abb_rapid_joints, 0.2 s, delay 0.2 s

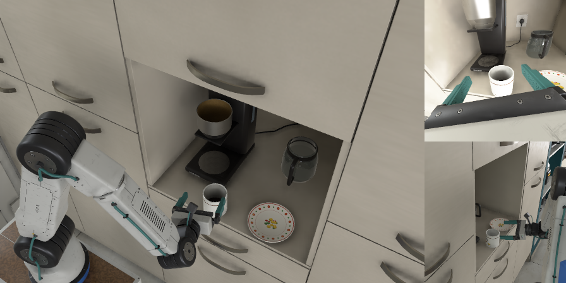R joints 70 14 137 89 77 22, 577 -345 126, 95 23 -21, 26 -96 13, 110. Camera -72 -778 1172, 60 37 -71, 52 -85 -1
MoveAbsJ [70.5,13.7,137.0,89.1,76.5,22.1], vmax, fine, tool0;
g_MoveTo 110.0;

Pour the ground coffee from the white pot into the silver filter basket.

MoveAbsJ [70.0,14.9,140.8,96.3,67.6,25.6], vmax, fine, tool0;
